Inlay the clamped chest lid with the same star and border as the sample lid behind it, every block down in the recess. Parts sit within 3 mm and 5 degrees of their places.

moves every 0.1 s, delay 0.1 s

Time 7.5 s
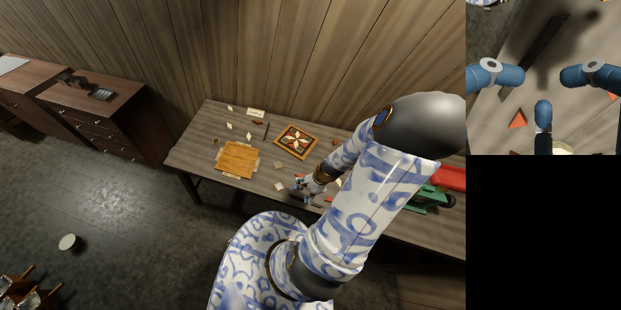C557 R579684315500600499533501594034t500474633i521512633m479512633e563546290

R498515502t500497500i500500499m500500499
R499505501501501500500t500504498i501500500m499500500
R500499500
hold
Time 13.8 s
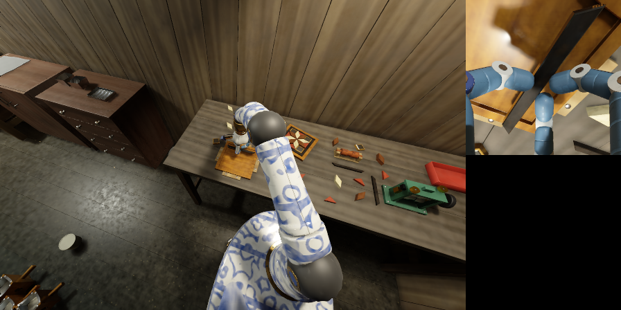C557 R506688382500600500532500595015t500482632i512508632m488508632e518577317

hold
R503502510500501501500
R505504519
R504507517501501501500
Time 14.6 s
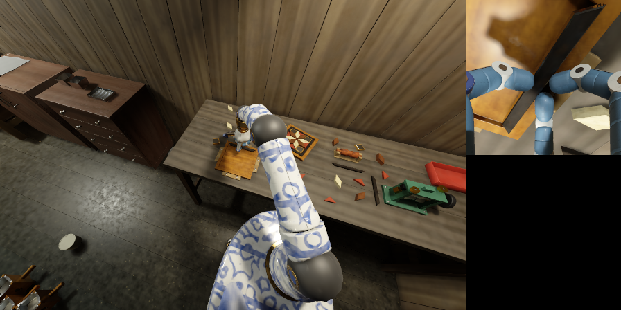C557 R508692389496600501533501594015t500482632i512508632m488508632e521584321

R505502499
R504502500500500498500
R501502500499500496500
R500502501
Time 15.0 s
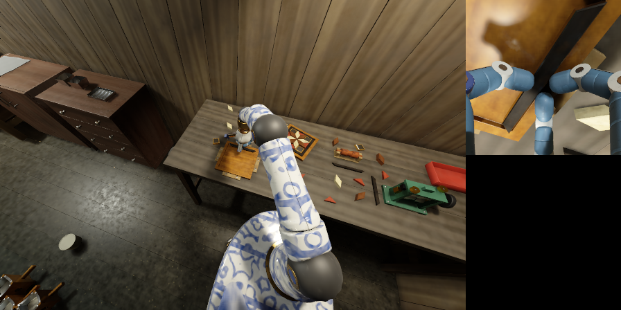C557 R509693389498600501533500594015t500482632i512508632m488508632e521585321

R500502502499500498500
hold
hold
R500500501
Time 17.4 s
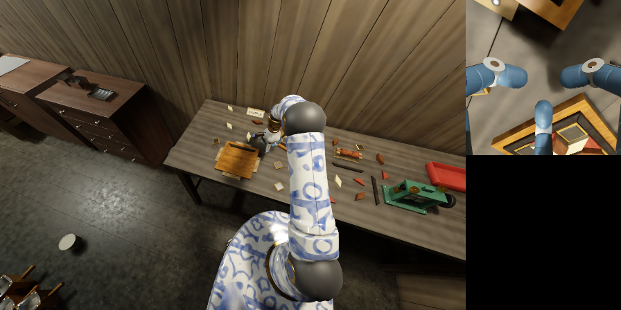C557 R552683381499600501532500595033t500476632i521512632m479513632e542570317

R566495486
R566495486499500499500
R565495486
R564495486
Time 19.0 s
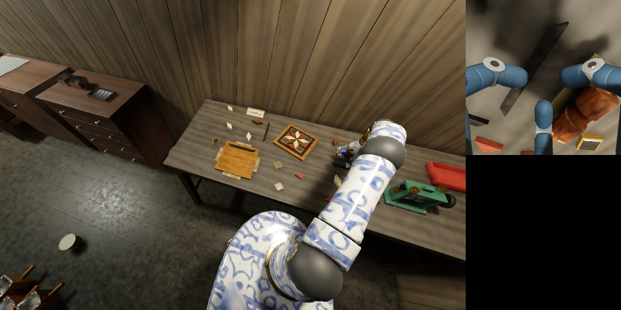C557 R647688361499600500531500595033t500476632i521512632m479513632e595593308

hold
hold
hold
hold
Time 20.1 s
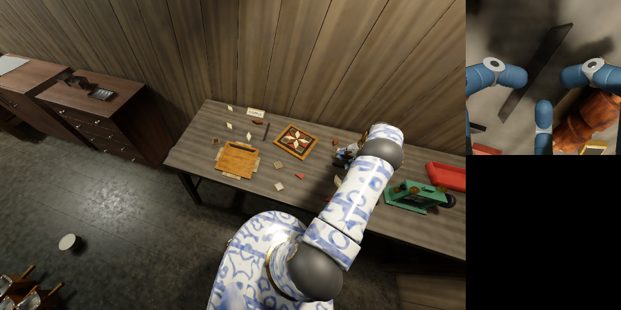C557 R647690361500600500531500595033t500476632i521512632m479513632e595593308

R509509495500501500500
R510510495500502500500
R509510495500502500500
R506510496
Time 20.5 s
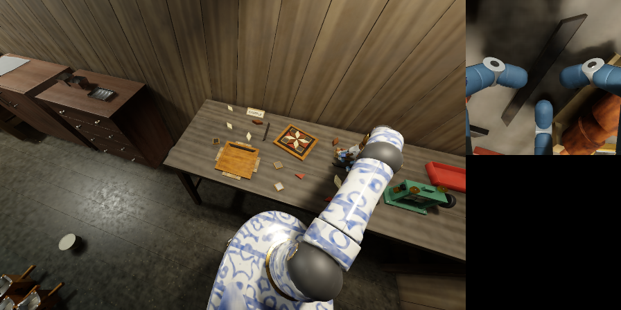C557 R651694359500600500533500594033t500476632i521512632m479513632e598598307

R503507498
R501505499
R500502500
R500501500
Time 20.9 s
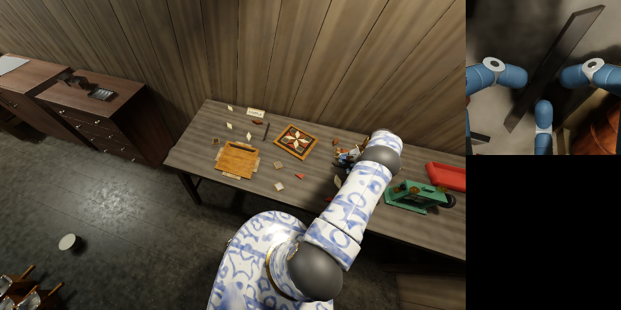C557 R652697358500600500533500594033t500476632i521512632m479513632e599600307

Rt500503500i498499500m502499500
Rt500509500i493496500m507496500
Rt500511500i490494500m510494500
Rt500501499i498499499m501499499
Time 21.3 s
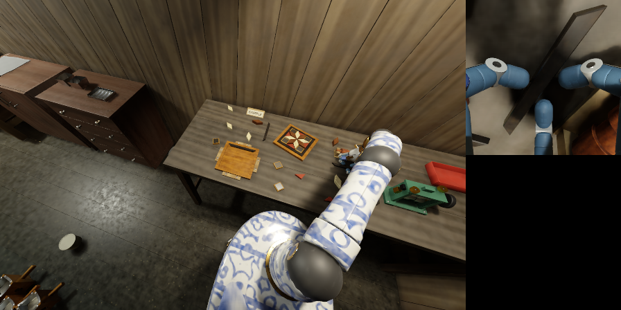C557 R652697358500600500533500594024t500481633i518510633m482511632e599600307

Rt500500498i499499498m501499498
Rt500502498i499498498m501498498
Ri498498499
hold
R500499500
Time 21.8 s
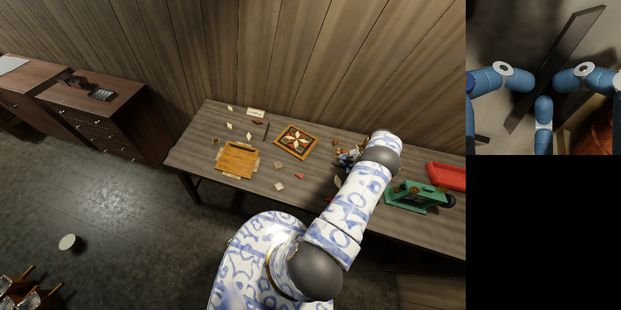C557 R652697358500600500533500594018t500483632i514509632m485509631e599600307

R500497500
R500494500
R500489500
R500486500
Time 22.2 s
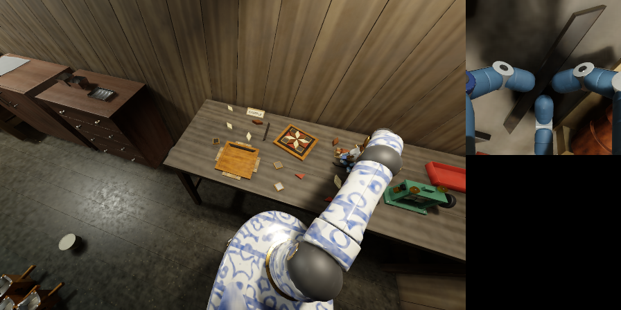C557 R652694358500600500533500594018t500483632i514509632m485509631e598598306

R500490500
hold
hold
hold
R498485500500501500500
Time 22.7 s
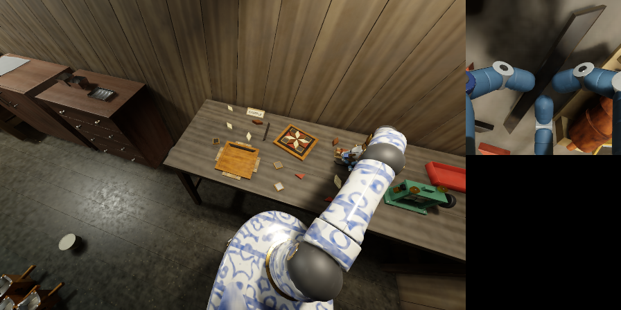C557 R652692358500600500533500594018t500483632i514509632m485509631e598596306

R495469500
R485456500500503500500
R473452501499506500500
R455466503499511500500
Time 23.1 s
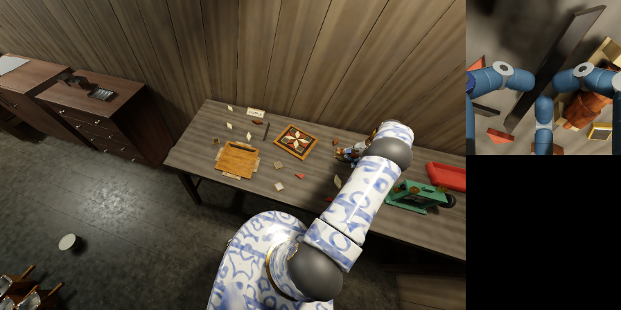C557 R648678358500600501537499593018t500483632i514509632m485509631e592582305

R440486504500515501500e459460505
R433498504500519501500e456467506
R432501504500521501500
R433504505500523500500
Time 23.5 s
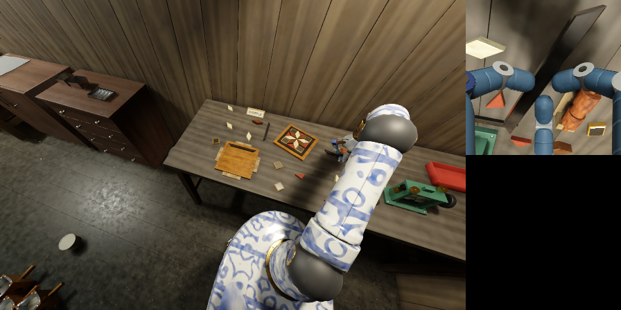C557 R623672360500600500557500582018t500483632i514509632m485509631e575566307

R433506505500525501500
R432507504500526501500
R433507504500527501500
R433508504500527501500t500503498i500498500m500498500
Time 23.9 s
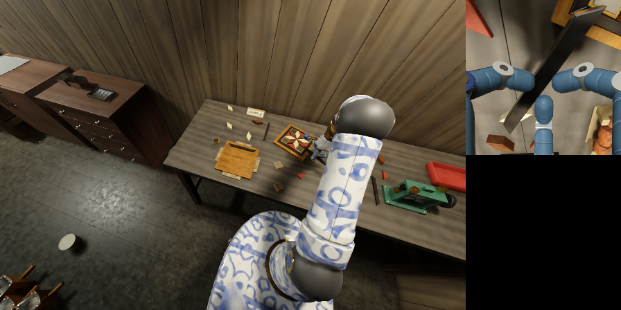C557 R594675361500600501583499556018t500483632i514509632m486509631e557560309

R433508505500527501500
R433507504500527501500
R432507504500527500500
R432507504500526500500
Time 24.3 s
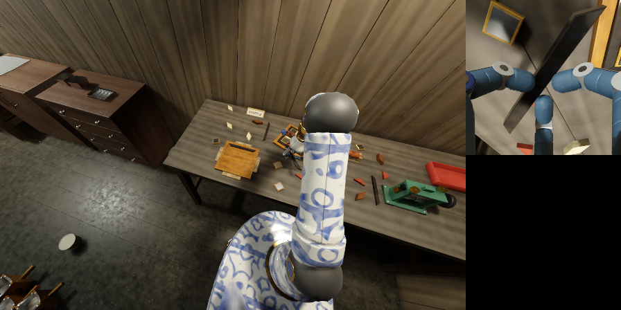C557 R566678363500600500598500519018t500483632i514509632m485509632e538559309

R433508505500525501500
R433508504500523501500
R434508504500520501500
R438509504500516501500
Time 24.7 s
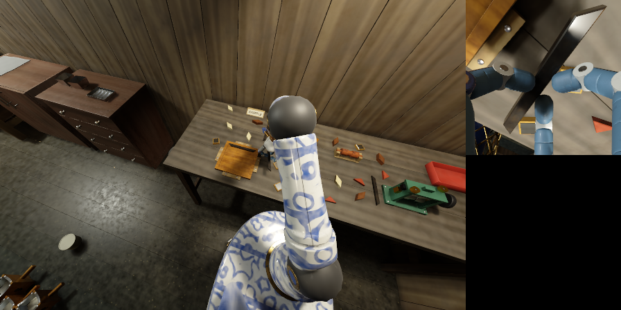C557 R537681364500600500599500483018t500483632i514509632m485509632e520562308

R446512503500513501500
R463516502500508500500
R479518501500504500500
R492512501
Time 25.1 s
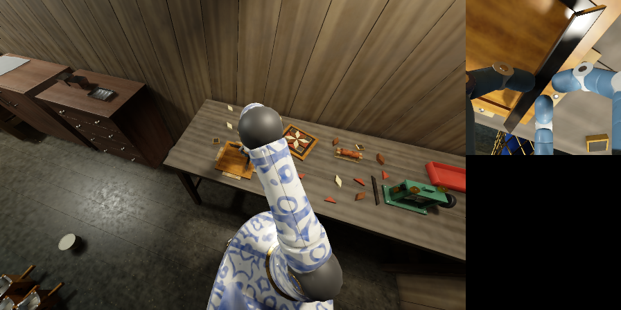C557 R518687366500600499595499468018t500483632i514509632m485509632e510568308

R498504500501501501500
hold
hold
R510500499501499500500
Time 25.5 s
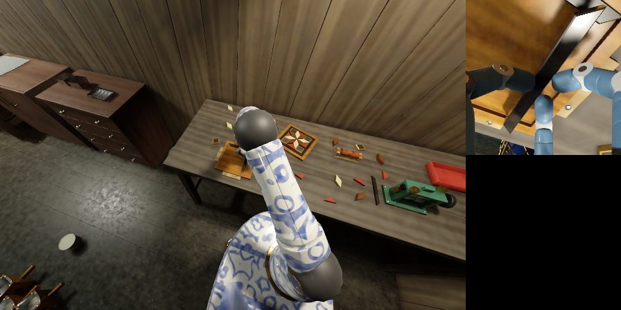C557 R516689366500600500594500466018t500483632i514509632m485509632e510569309

R517501498502499499500
R516502498502500499500
R509503498503500499500
R503503499503500499500
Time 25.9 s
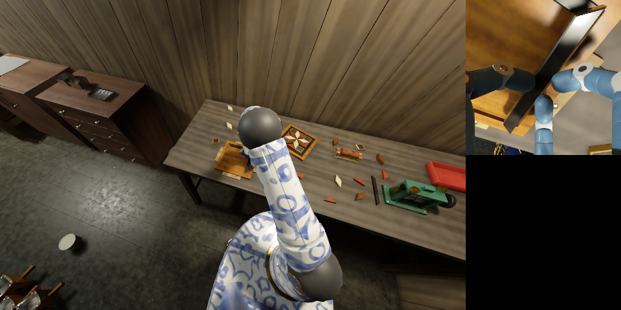C557 R522690365501600503594500467018t500483632i514509632m485509632e512567309

R501503499502500498500
R500503497502500499500
R500502495501500500500
R500503496497500501500
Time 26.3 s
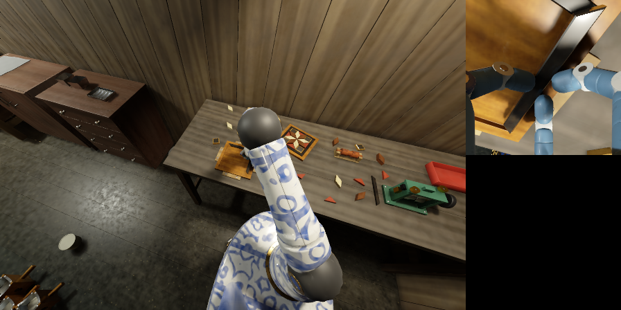C557 R522691364502600506594500467018t500483632i514509632m485509632e512567308

R500505500494500502500
R501505501
R502502500498500501500
hold
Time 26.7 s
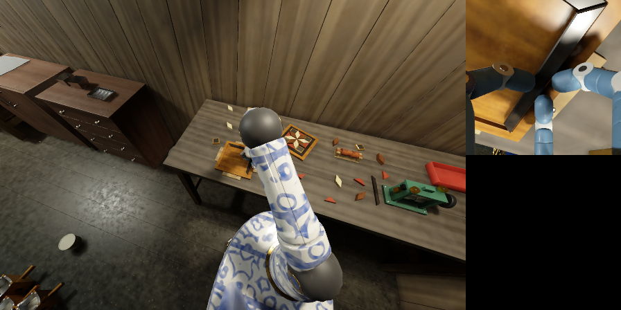C557 R522693364500600501594500467018t500483632i514509632m485509632e513569310

hold
hold
Rt500501500i500499500m500499500
Rt500499500i499500500m501500500
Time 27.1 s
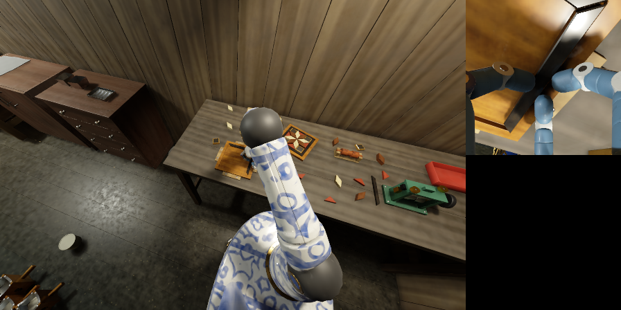C557 R523693364500600500594500467018t500483632i514509632m485509632e513569310

Ri501501500m499501500
R500500500t500498500i502501500m498501500
Rt500498500i503501500
Rm498501500
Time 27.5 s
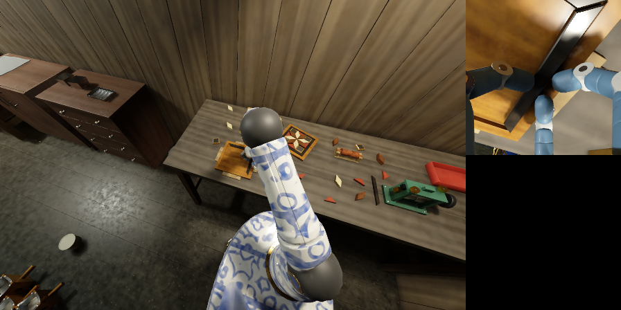C557 R523693364500600500594500467021t500481632i515510632m485510632e513569310

R500497500
R500492500
R506487499500499500500t500496500i504502500m496502500
R516483497500498500500
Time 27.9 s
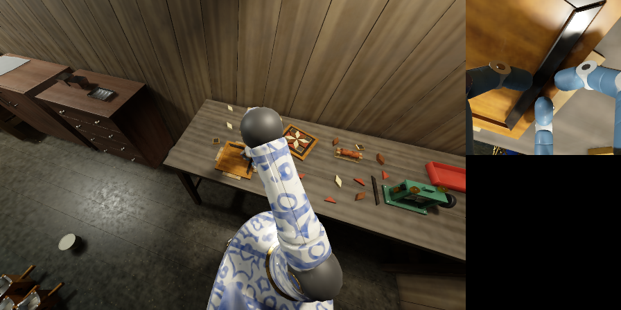C557 R523691364500600500594500467024t500480632i517510632m483511632e513567309

R532485493500496500500e515486497
R550491489500492500500
R563497487499488500500
R569500486499486500500
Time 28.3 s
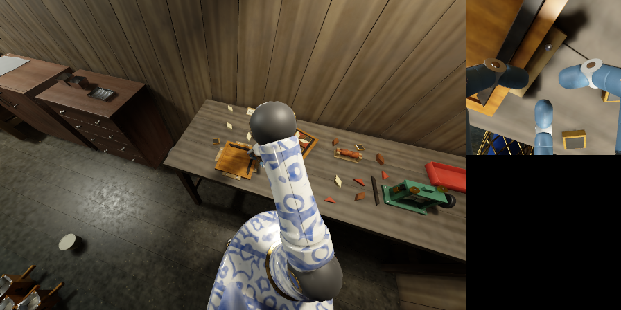C557 R539686360500600501597500476031t500477632i521512632m480512632e525562309

R569500486500485499500
R568499486500483499500
R568499486499482499500
R568499486499481500500
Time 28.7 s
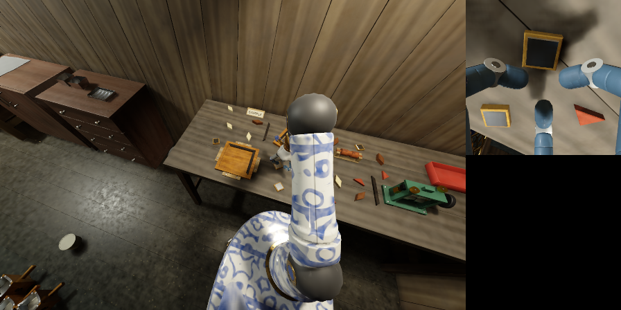C557 R568686355500600500600500499032t500477632i521512632m480512632e544560310

R568500486500480500500
R569499486500480499500
R568499486500480499500
R568499486500481499500
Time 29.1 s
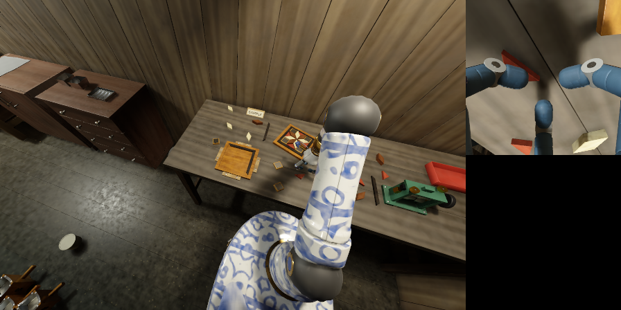C557 R597686349500600500596500528032t500477632i521512632m480512632e564562308

R568500485500481500500
R568500486500482500500
R568500486500483499500
R567499486500484499500
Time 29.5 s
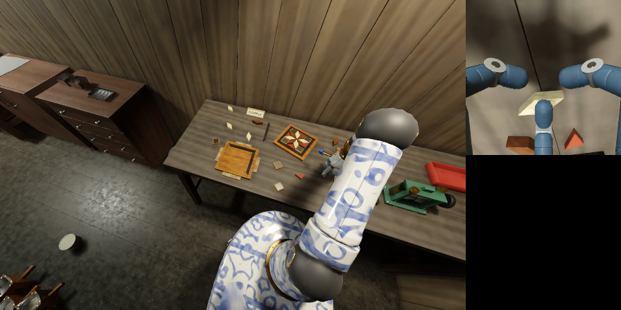C557 R625686343499600500585501553032t500477632i521512632m480512632e583569304

R565499486500486499500
R561500487500488499500
R550504489500491499500
R535509492500495499500
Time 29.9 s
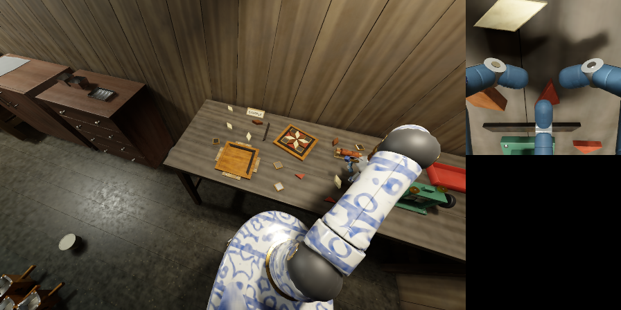C557 R652686338499600500573501569032t500477632i521512632m479512632e598580298

R520509496500498499500
R508504499
hold
hold
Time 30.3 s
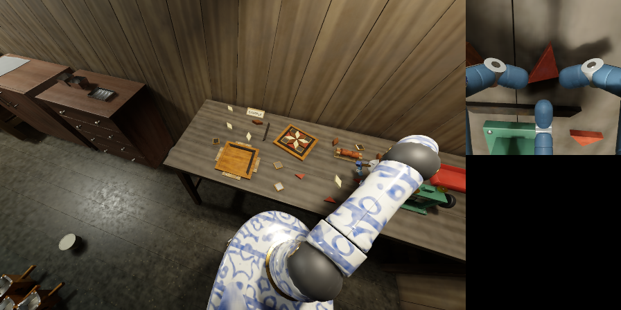C557 R660689336500600500570500571032t500477632i521512632m479512632e601584298

hold
R500505501
R501511502
R501514502
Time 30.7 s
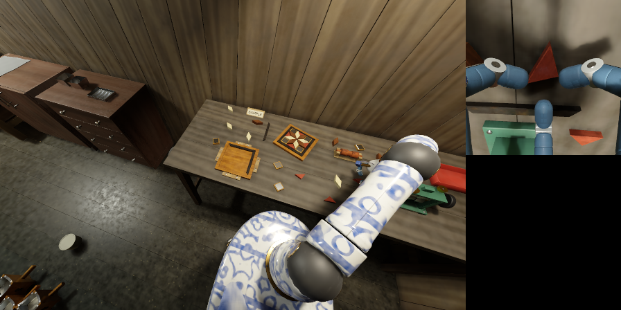C557 R660690336500600500571500571032t500477632i521512632m479512632e602586298

R500514501
R500511500
R500507500
hold
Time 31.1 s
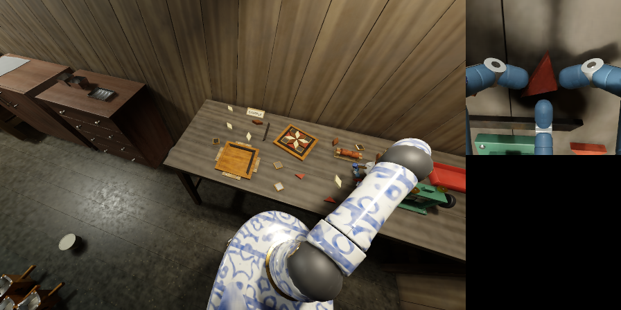C557 R660696337500600500571500571032t500477632i521512632m479512632e603589299

hold
R500500500t500504500i498499500m502499500
Rt500506500i493496500m506496500
Ri492495500m508495500
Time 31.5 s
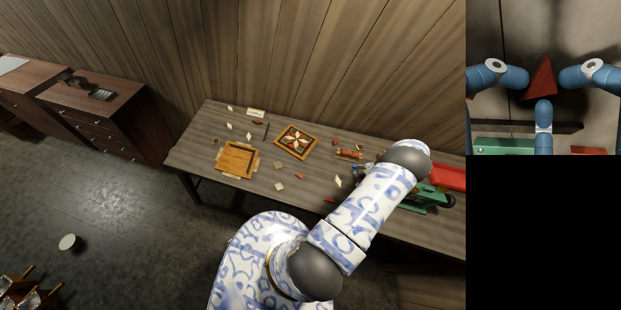C557 R660696337500600500571500571027t500480632i519511632m481511632e603589299

Rt500504500i496497500m504497500
Ri496498500m504498500
Rt500499499i498499498m502499498
R500499500t500500499i497498498
R500497500t500500499
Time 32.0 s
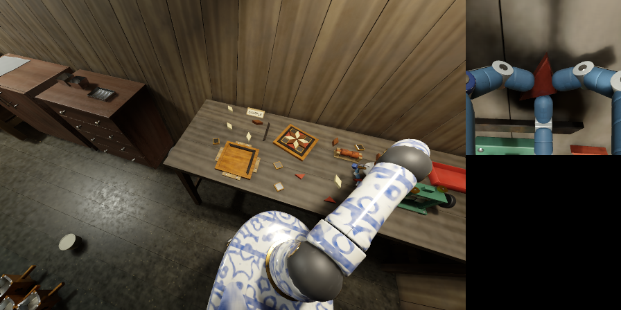C557 R660696337500600500571500571019t500482632i515509633m485509633e603589299

R500494500t500502500m502498499
R500489500
R500486500t500502499
R499490500
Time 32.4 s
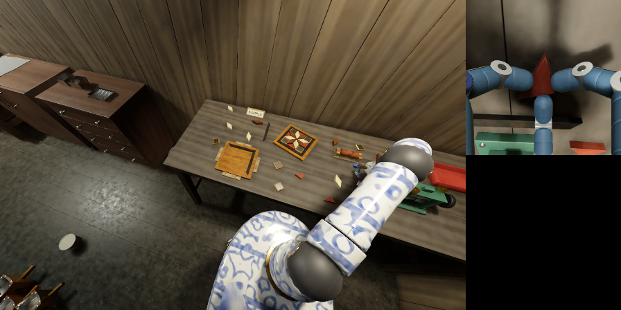C557 R660693337500600500571500571019t500481633i514508632m485508632e602587298

hold
hold
hold
R489492502500498500500
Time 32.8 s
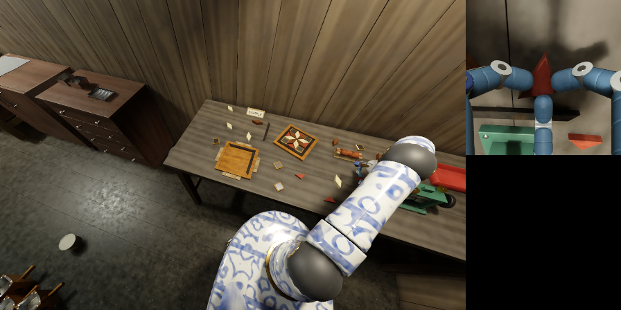C557 R660691337500600500571500571019t500481632i514508632m485508632e602586298

R476485504500494501500
R458484508500489501500
R446489511500484500500
R438494513500479500500
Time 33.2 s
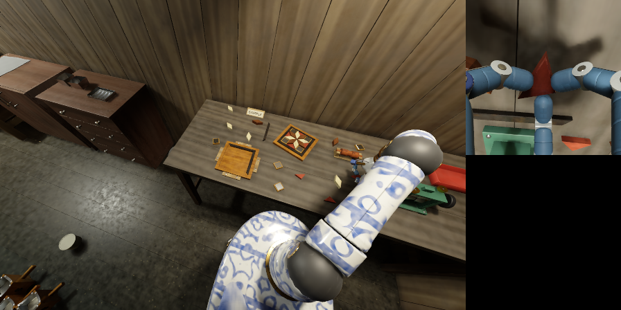C557 R647686339500600500562500578019t500481632i514508632m485508632e593574299

R435497513500476500500
R435499512499474501500
R435500513499472501500
R435500514499470501500
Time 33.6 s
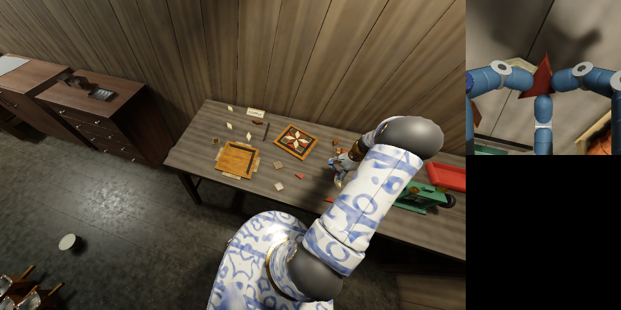C557 R620685345500600500530500595019t500481632i514508632m485508632e581563301

R435499513499469501500
R435499513500468500500
R435500513500467500500
R434500513500467501500e472495507
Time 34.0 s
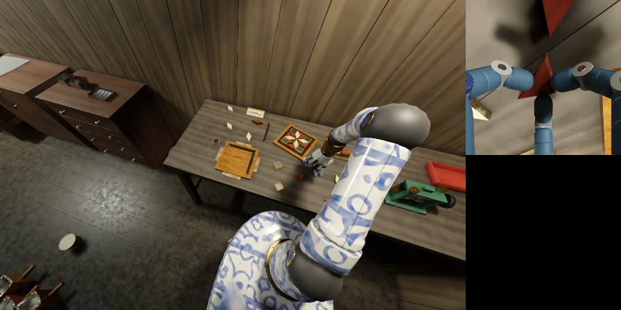C557 R592685350501600500484500599019t500481632i514508632m485508632e570559303

R434499514499468501500i499498499m501498499e472497507
R435499513499468500500e473498507
R435500513500469500500
R435500513500470501500
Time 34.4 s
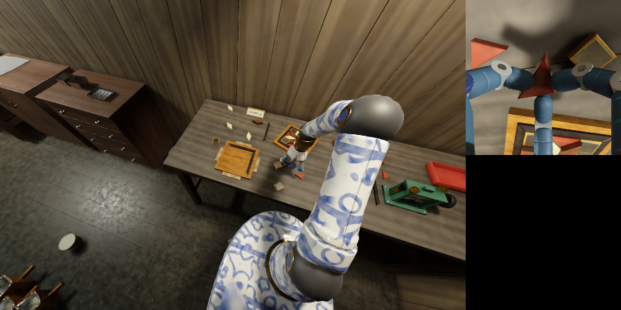C557 R564684355501600500440501580019t500481632i514508632m485508632e557557306

R435500513500472501500
R434499513500474501500
R435500513500477500500
R440502512500481500500
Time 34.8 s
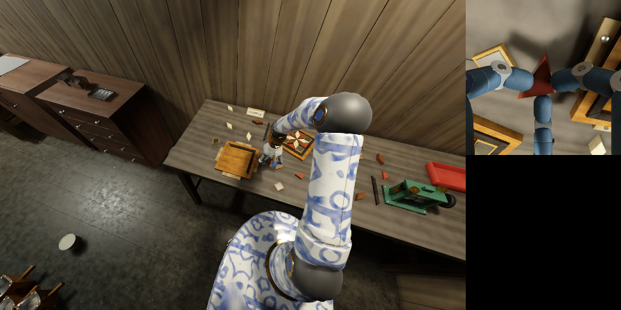C557 R536684361500600500413500550019t500481632i514508632m485508632e546560310

R447505511500485500500
R462510507500490501500
R478514504501495501500
R491510502501498501500
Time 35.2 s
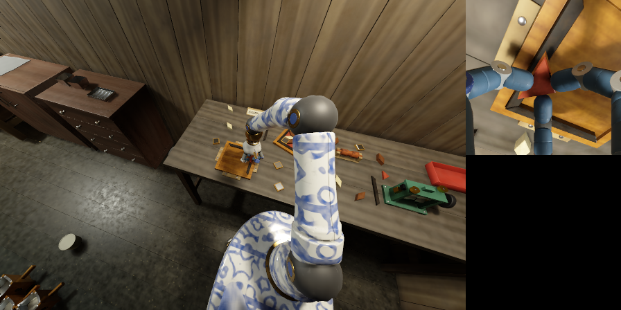C557 R517687364500600499405500532019t500481632i514508632m485508632e538565314

hold
hold
hold
hold
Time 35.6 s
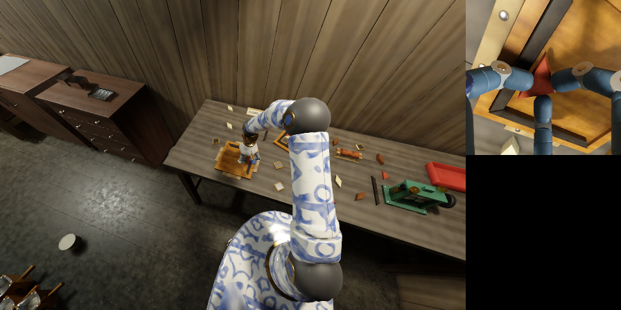C557 R515689365500600500405500531019t500481632i514508632m485508632e538566315

R500499499500502500500
R500499499500503500500
R500500499
R500502499500501500500
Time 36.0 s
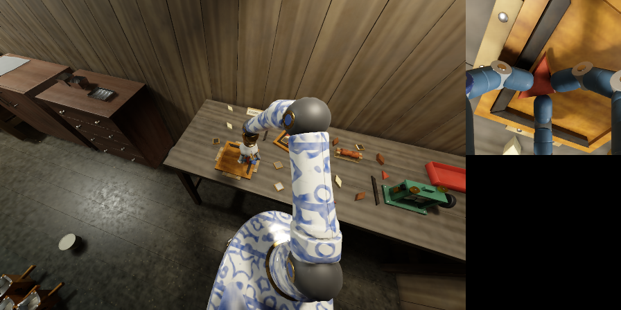C557 R515689365500600500406500533019t500481632i514508632m485508632e538566314

R500504500
R500504500
R500505500
R501505499
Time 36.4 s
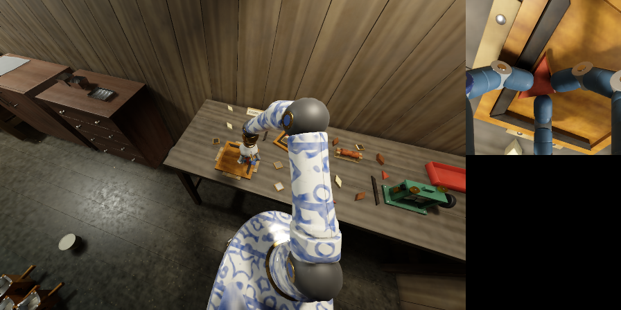C557 R515691365500600500406500534019t500481632i514508632m485508632e537567315

R501504500
R502502500
hold
R501500499
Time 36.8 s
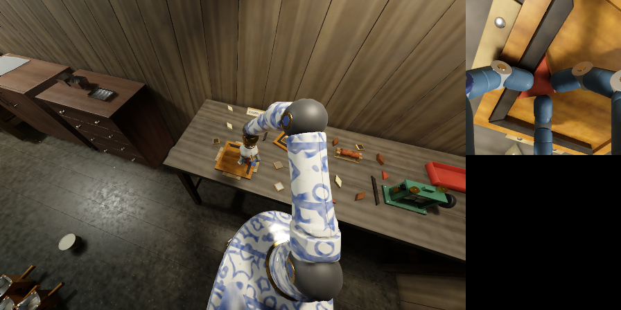C557 R516692364500600500406500534019t500481632i514508632m485508632e537568316

hold
hold
R500500500
hold
Rt500501499i499499500m501499500
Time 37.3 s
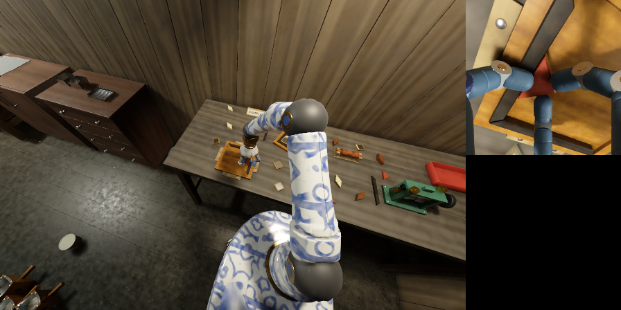C557 R516692364500600500406500534019t500481632i514508632m485508632e537568316

Rt500501500i499500500m500500501
Rt500499500i501501500m499501500
Rt500498500i502501499m498501499
Ri503501500m498501499
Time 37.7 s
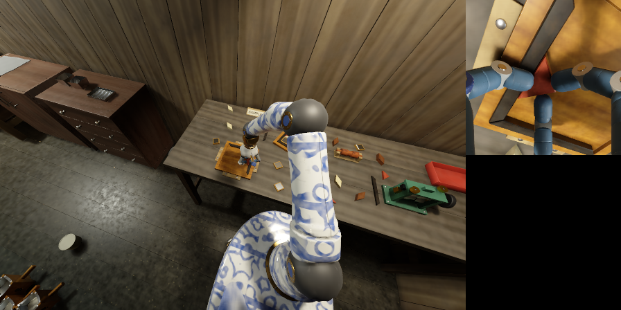C557 R516692364500600500406500534020t500480632i515509632m485509632e537568316

Rt500499500i503501500m498501500
R500497500
R500492500i501501500
R506487499500502500500t500498500i502502500m498502500
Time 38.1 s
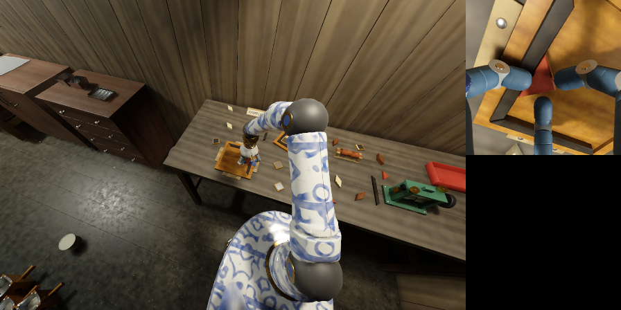C557 R516691364500600500406500534024t500479632i518510632m483510632e538567315

R515483496500504500500
R531485493500511500500
R549492490500519500500
R562498487499526500500
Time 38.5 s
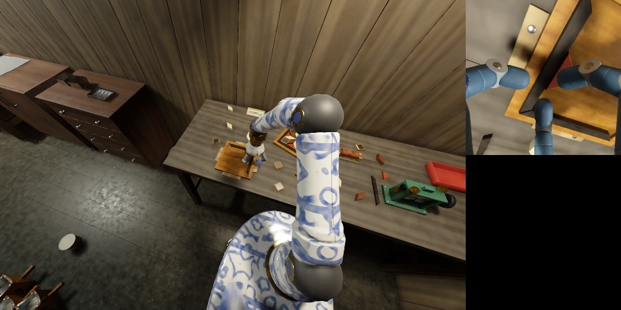C557 R529686362500600501412499548028t500478632i519511632m481511632e544561311

R567500486499531500500
R568500486500535500500
R568500486500539500500
R566501486500541500500
